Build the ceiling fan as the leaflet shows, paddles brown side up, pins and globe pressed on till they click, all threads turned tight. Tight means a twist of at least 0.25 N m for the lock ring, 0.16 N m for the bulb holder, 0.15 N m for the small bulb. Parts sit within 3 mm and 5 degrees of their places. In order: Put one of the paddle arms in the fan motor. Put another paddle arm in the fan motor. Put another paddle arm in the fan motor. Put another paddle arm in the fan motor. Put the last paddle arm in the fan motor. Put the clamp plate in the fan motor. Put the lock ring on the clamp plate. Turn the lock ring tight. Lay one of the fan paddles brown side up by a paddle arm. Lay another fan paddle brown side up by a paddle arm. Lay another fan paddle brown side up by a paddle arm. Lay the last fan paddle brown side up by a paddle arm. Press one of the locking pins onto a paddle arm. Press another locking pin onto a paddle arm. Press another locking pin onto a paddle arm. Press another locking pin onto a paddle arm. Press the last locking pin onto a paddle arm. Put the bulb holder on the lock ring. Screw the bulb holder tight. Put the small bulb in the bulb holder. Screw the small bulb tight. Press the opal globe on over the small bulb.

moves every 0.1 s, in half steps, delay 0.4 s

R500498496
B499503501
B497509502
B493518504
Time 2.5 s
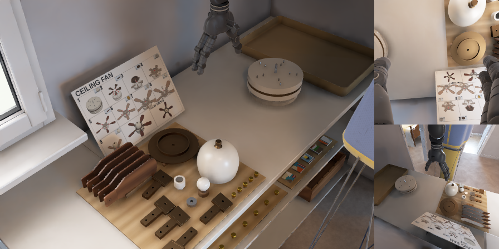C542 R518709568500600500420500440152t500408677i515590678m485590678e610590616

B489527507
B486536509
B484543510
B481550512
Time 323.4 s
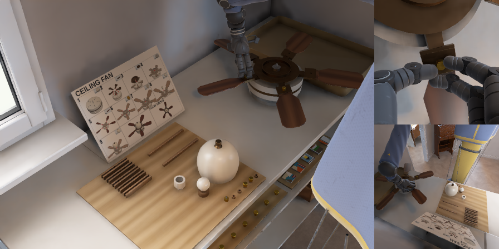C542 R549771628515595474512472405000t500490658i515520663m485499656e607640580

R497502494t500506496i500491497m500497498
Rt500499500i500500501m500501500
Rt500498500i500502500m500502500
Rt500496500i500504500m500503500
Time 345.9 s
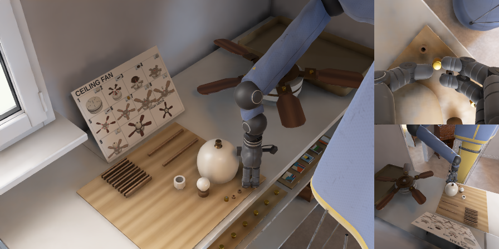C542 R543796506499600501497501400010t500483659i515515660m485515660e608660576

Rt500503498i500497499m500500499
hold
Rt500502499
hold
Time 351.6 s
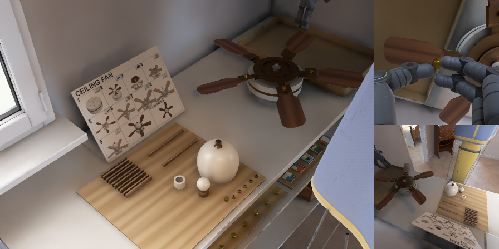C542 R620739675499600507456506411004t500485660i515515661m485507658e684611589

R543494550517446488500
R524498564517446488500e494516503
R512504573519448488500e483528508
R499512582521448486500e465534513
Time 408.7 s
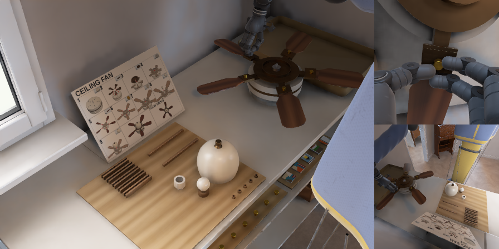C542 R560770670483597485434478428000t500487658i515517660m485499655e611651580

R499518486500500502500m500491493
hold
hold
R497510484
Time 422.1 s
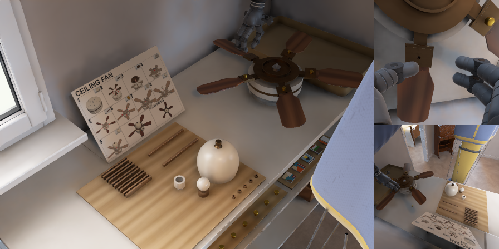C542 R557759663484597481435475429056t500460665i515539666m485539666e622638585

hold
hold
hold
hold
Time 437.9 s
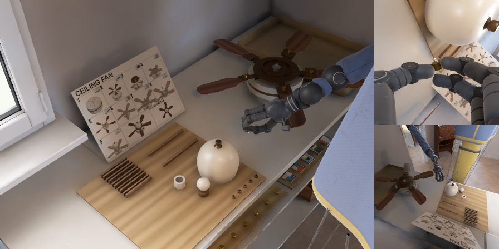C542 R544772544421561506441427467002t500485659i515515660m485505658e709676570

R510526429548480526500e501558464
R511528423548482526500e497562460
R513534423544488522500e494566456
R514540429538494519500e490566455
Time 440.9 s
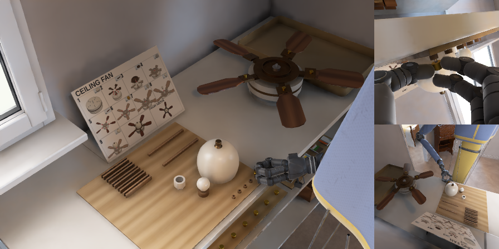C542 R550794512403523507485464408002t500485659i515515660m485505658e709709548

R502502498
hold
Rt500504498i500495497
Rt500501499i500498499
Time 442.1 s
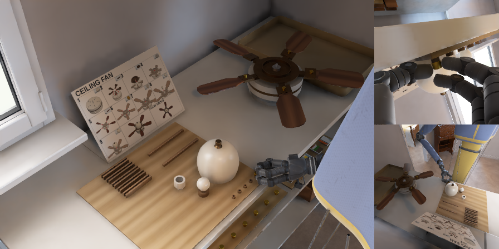C542 R550795512403523507484464408007t500482659i515517660m485507658e709710548

hold
hold
R510478497
R522460496500498496500
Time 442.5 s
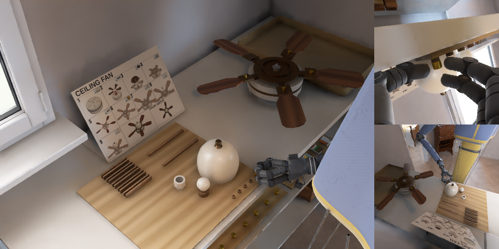C542 R550795512403523507484464408019t500478659i515520660m485519660e709710548

R526448496501490486500e534432539
R522446496500480476500e531408556
R508464497499474468500e526416548
R496484498501472462500e504426548
R490494499504470457500e473428559
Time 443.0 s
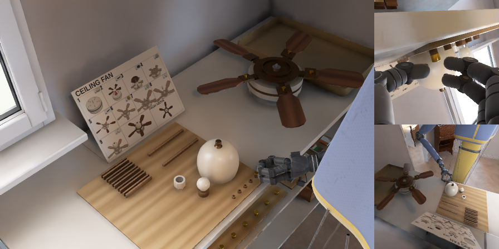C542 R552791512403524507484464408019t500478659i515520660m485520660e713707549

R488494501506468457500
R488496499508466457500
R488498499512466455500
R488496497514466455500
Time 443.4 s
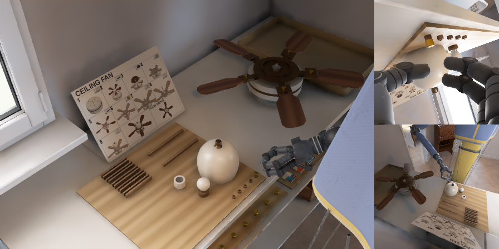C542 R555784511411545492492467406019t500478659i515520660m485520660e716690559

R488496497518466454500e359438567
R486498497520466454500e336440559
R486498497524466456500
R486496497526466458500e328460527
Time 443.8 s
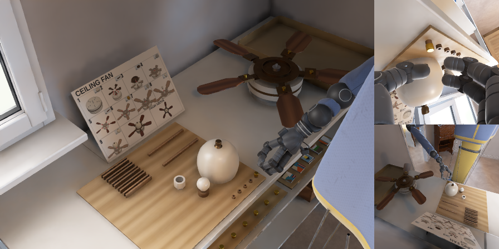C542 R553784511432570478505474404019t500478659i515520660m485520660e702678572

R488496495527468462500e326464513
R487500493527470464500
R489506493529470467500
R487512493530472471500
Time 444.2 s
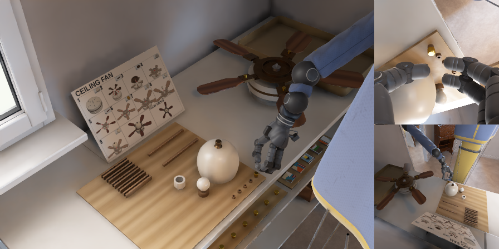C542 R552785511462590477522484404019t500478659i515520660m485520660e670667583

R492524495522480478500
R496530496513490487500
R500522496
hold
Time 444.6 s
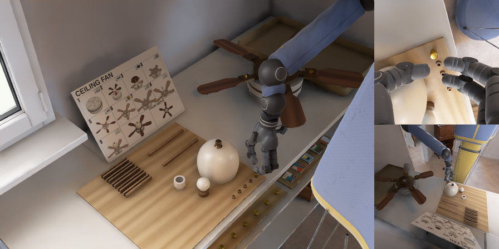C542 R550785511489599490541495409019t500478659i515520660m485520660e635660584

hold
R498498498
hold
hold
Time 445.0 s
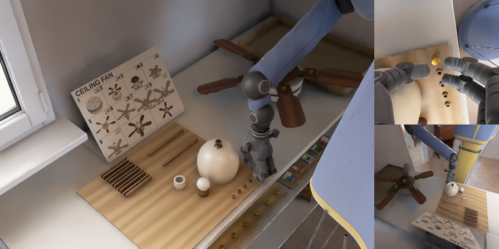C542 R549791510500600500550500413019t500478659i515520660m485520660e619661580

R496510498
R496522498
R498524498
R498516498
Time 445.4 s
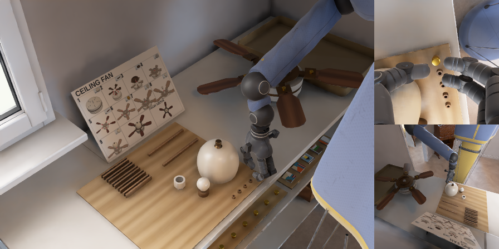C542 R549791510500600500550500413019t500478659i515520660m485520660e618661580

R500508498
hold
hold
Rt500506500i500495500m500496500
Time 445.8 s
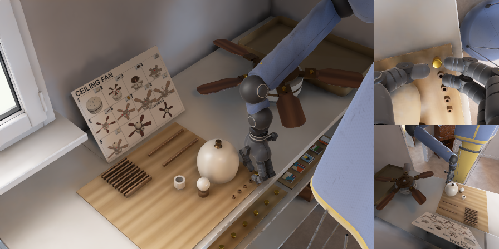C542 R549795511500600500549500413019t500478659i515520660m485520660e618663579

Rt500507500m500495500
Ri500495500m500495500
Rt500504500i500494500m500495500
Rt500499499i500499499m500495500
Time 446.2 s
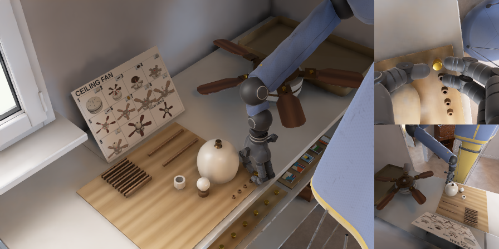C542 R549796511500600500550500413019t500478659i515520660m485520660e618664578

Ri500500499m500495500
Rm500495500
Ri500499500m500500499
Rt500502499i500497499m500500499
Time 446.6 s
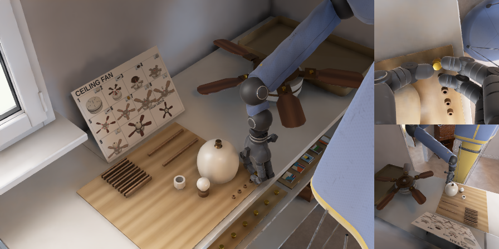C542 R549796511500600500550500413008t500484660i515515661m485514660e618664578

Rt500503499m500500499
hold
hold
Rt500501500i500499499
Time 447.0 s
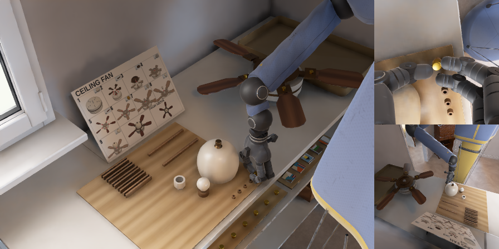C542 R549796511500600500550500413007t500483658i515515660m485510660e618664578

Rt500499500i500499500
Rt500498500i500501500m500502500
Rt500496500i500503500m500504500
hold
Rt500499500
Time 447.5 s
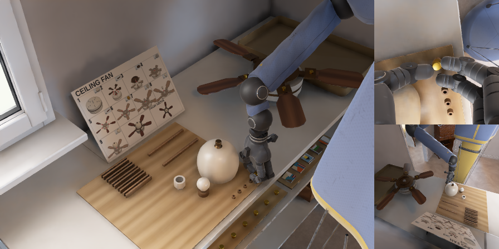C542 R549796511500600500550500413006t500484658i515515660m485510659e618664578

Rm500504501
Rm500504501
R500496496i500499500
hold
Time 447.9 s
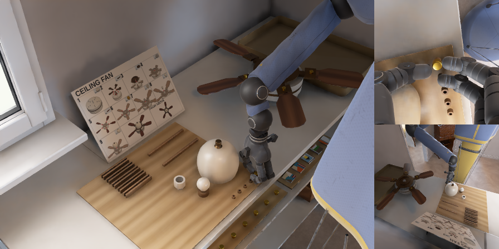C542 R549796511500600500550500413012t500481658i515518660m485513659e618664578

R498494498m500501500
hold
Rt500505501i500495500m500495500
Rm500495500
Ri500495500m500495500
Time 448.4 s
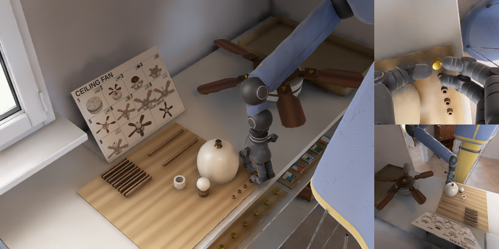C542 R549796511500600500550500413013t500481658i515518660m485517660e618664578

Rt500499500i500500499m500495500
Rm500495500
R500500498m500495500
Rt500502498i500497499m500500499
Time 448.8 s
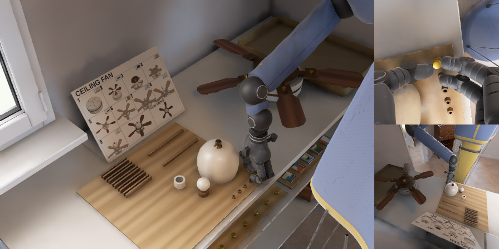C542 R548796511500600500550500413009t500483659i515516660m485515660e618664579

Rt500504498i500495499m500500499
Rt500506497i500494498m500500498
Rt500504498i500495498m500500499
Rt500504498i500494497m500499499
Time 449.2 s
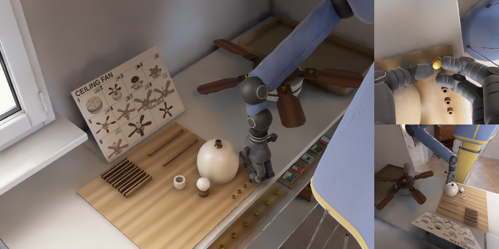C542 R548796511500600500550500413006t500484659i515515660m485508660e618664579

hold
hold
hold
R500496496t500505498
R500492496i500493497
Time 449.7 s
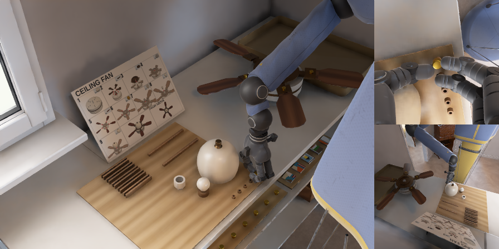C542 R548796511500600500550500413004t500485658i515515661m485508658e618664579

R500488498
R500484498
R500484498e498484504
R500484498e498484504
R500484498
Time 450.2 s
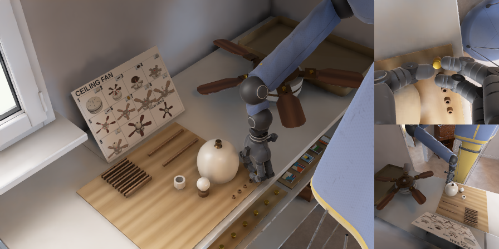C542 R548795511500600500550500413004t500485659i515515661m485508658e618664579

R500488498
R498492498
hold
R500498496
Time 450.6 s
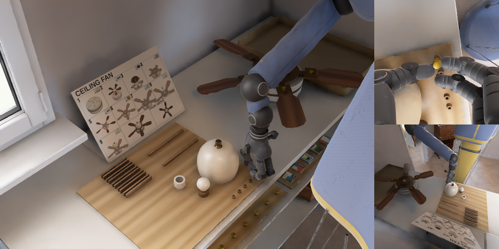C542 R549792511500600500550500413004t500485659i515515661m485508658e618661579

hold
hold
hold
R500478500
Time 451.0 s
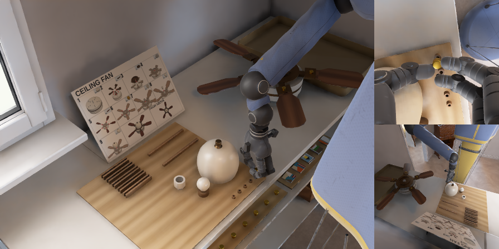C542 R548791511500600500550500413004t500485659i515515661m485508658e618660580

R501454506
R503436530500506498500
R505434558498514498500
R506448590498522498500
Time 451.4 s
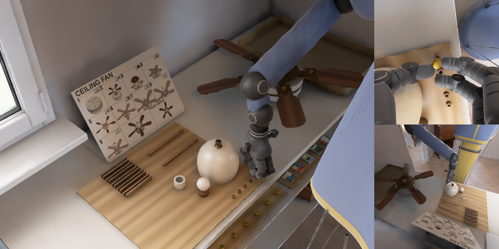C542 R549790511500600500550500413004t500485659i515515661m485508658e618660580

R510468614498526496500e570460524
R511476622496528496500e572466520
R509478624496530498500e570472516
R509480622498528498500e561476513
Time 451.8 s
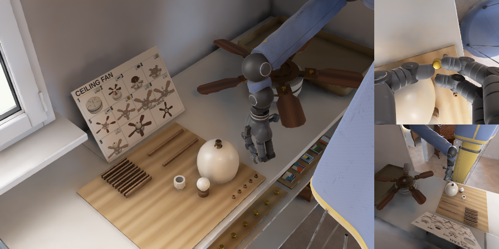C542 R549777520500600499543499410004t500485659i515515661m485508658e623651583

R508480620498528498500e553480509
R508478620498528498500e549480508
R511478622498528498500
R511478622496528498500
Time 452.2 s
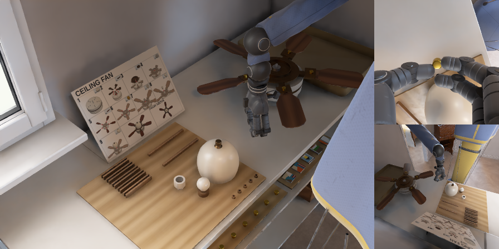C542 R552773547502600496523495403004t500485659i515515661m485508658e638643588

R510478620496530498500
R511478622498530500500
R510480620498528500500e508490501
R510478620498528500500e492488503
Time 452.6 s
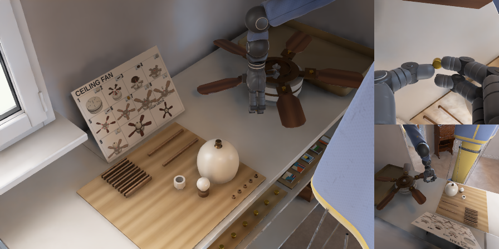C542 R554769574502600492502492400004t500485659i515515661m485508658e649639590

R508478620498528500500
R508478620498528500500
R510478620498528500500
R513478621498528500500
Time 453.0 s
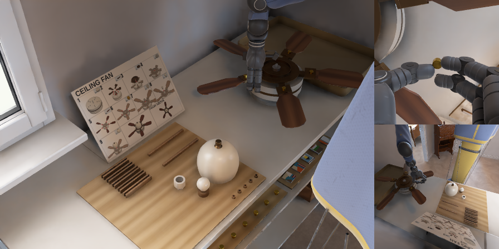C542 R556765598501599488482488402004t500485659i515515661m485508658e653637590

R512480619498528500500
R510480618498528500500e415502491
R512482611498528500500e394490487
R508484596500524500500e388496480
